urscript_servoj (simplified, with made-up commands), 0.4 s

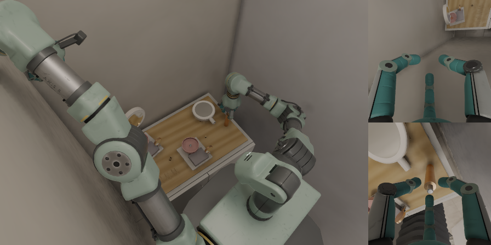R joints 22 51 -15 100 106 -134 -130, 424 -433 131, -1 1 -100, -95 -31 0, 36, tips 0 -26 147, 23 13 147, -22 13 147. L joints 142 -10 124 24 -65 -134 61, 584 153 772, 41 -20 -89, -89 -30 -34, 40, tips 0 28 147, 24 -14 146, -24 -14 147. Torso joints 494. Base. Camera 36 236 1265, 38 -35 -86, -69 -72 -2
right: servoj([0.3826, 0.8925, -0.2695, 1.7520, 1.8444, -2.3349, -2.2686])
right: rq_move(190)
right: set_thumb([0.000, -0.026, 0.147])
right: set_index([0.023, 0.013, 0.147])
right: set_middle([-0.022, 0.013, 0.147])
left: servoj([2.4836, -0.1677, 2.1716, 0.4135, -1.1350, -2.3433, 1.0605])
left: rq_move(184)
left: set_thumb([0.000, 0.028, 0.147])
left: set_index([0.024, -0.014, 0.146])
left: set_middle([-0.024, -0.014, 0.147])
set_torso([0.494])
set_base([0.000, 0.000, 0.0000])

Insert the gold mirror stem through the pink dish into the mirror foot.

right: servoj([0.3314, 0.8345, -0.2184, 1.7320, 1.7497, -2.3186, -2.3279])
right: rq_move(223)
right: set_thumb([0.000, -0.018, 0.147])
right: set_index([0.014, 0.008, 0.146])
right: set_middle([-0.013, 0.008, 0.146])
left: servoj([2.4827, -0.1658, 2.1732, 0.4085, -1.1347, -2.3451, 1.0648])
left: rq_move(183)
left: set_middle([-0.024, -0.014, 0.146])
